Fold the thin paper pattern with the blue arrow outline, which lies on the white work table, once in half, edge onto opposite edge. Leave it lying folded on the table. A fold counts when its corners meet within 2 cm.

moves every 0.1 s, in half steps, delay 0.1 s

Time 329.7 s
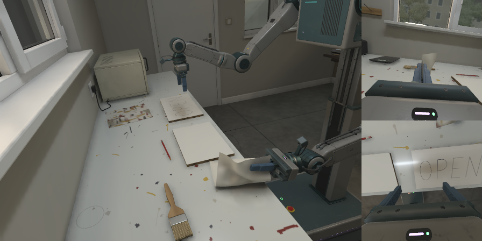C527 R490597543500600500477500597110e572576562 L540616395405481478477499597002e678609433

L499496514479500495500
hold
hold
hold
hold
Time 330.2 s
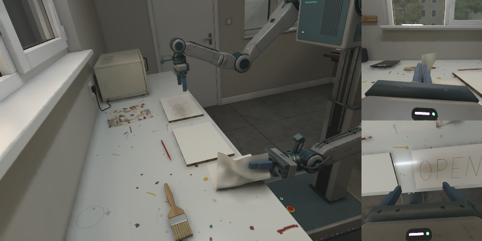C527 R490597543500600500477500597110e572576562 L540616397404481480477510597002e678610433

hold
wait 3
L500496504494500497500
L499496507486500496500
L498496513479500495500
L498498517475500495500
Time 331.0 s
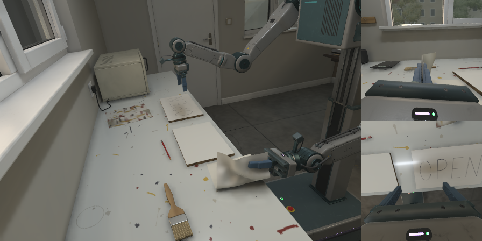C527 R490597543500600500477500597110e572576562 L539615397404481481478516596002e678610433

L497498520471500493500
L498498522471500493500
L498498522471502493500
L498498522469502494500
L498498522468500492500
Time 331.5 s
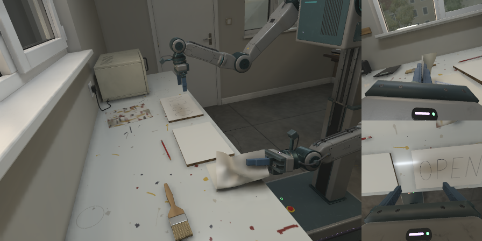C527 R490597543500600500477500597110e572576562 L539616401403482485479536591002e678610435

L496498522468500492500
L496500522468500492500
L496500522469500494500
L498500522469500494500
L498502522469500494500
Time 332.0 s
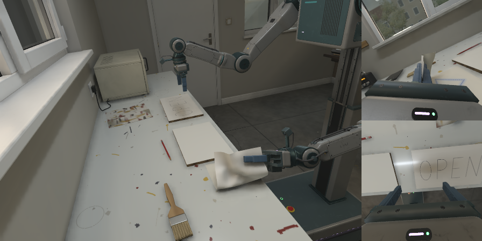C527 R490597543500600500477500597110e572576562 L537616405402484488481556581002e678610436

L498502522471500493500
L496504522470500491500
L497504524468500492500
L497504524468500492500
L497506524469500494500
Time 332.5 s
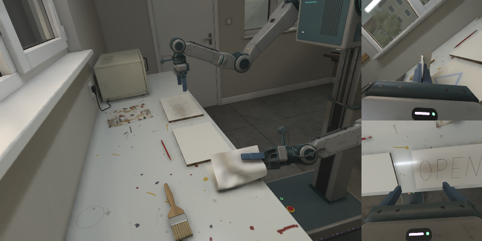C527 R490597543500600500477500597110e572576562 L537617409401487491484571569002e677611438

L495506525469500494500
L495506525469500494500
L495508525471500493500
L496508527471500493500
L496508527471500493500
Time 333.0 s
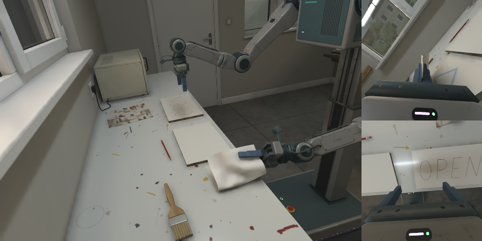C527 R490597543500600500477500597110e572576562 L535619415401490494488585551002e677612442

L496510527471500493500
L497510524474500494500
L498510522477502495500
L498508517482502496500
L499504512
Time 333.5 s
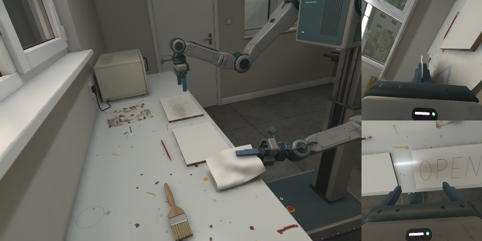C527 R490597543500600500477500597110e572576562 L535622419400493495492593536002e676612444

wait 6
L503498501
hold
hold
L501498502497500499500
L500500504495498498500
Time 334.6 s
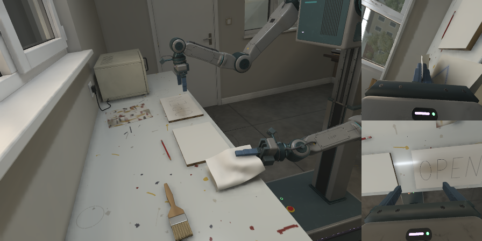C527 R490597543500600500477500597110e572576562 L534622420400494496493594533002e676612445

L499504510489498497500
L498510517483498498500
L497514520478500496500
L496518522475500495500
L496520522476500493500
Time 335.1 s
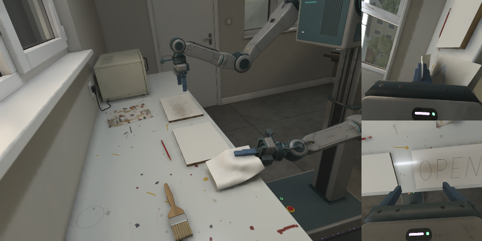C527 R490597543500600500477500597110e572576562 L534624422400495496494597524002e675613447

L498522522476500493500
L497522520477500495500
L498520517479500495500
L498516513485500497500
L500512509489500497500
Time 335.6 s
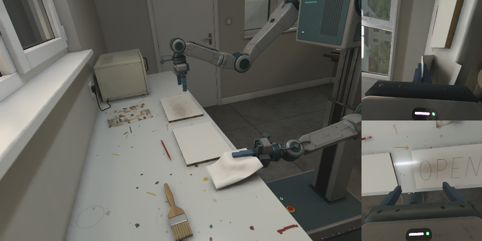C527 R490597543500600500477500597110e572576562 L533629426400498496498600507002e674613451

hold
hold
L503498501
hold
hold
L502496499500500500520
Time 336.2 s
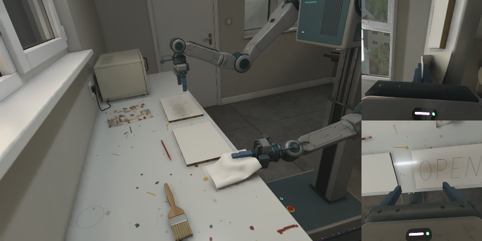C527 R490597543500600500477500597110e572576562 L533630427400499496499600505002e674613451

hold
hold
L501498502
hold
hold
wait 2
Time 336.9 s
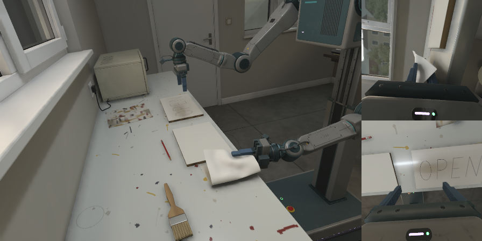C527 R490597543500600500477500597110e572576562 L533630427400499496499600505022e674613451

hold
L503496501510500501500
L503496501522500502503
L502496504535500502500
L502496504542500502504
L503496505547500502500
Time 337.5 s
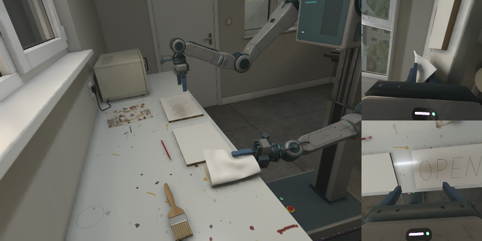C527 R490597543500600500477500597110e572576562 L533630427400499496499599517025e674613452

L503498505548500501503
L501498506548500501500
L501498506549500503505
L501496506549500503500
L501498506549500503508
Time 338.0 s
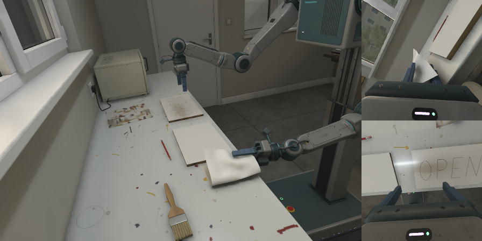C527 R490597543500600500477500597110e572576562 L533630428400500496498589546034e674613452

L501498506549500503500
L501498506549500503510
L502498508549502503500
L501496511548502501510
L502496512547500502500
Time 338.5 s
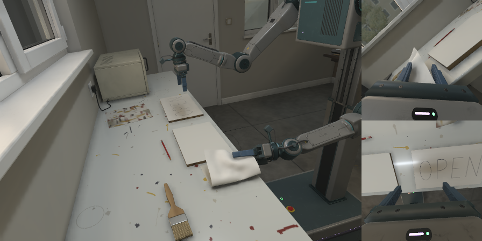C527 R490597543500600500477500597110e572576562 L532630429400499496496568573052e674614453

L501496515544500501504
L501498515542500502500
L500496513539500501500
L501494511540500503500
L500490509542500502500
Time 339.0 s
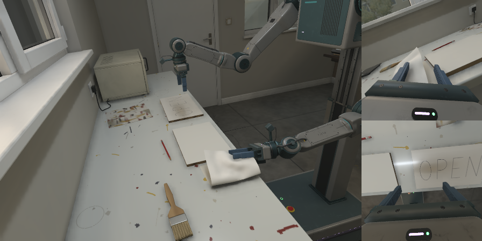C527 R490597543500600500477500597110e572576562 L532630432400500496496540592066e674614456

L501488506547500502500
L502484504549500503500
L503484501549500503500
L504484498548500504500
L503486496540500503500
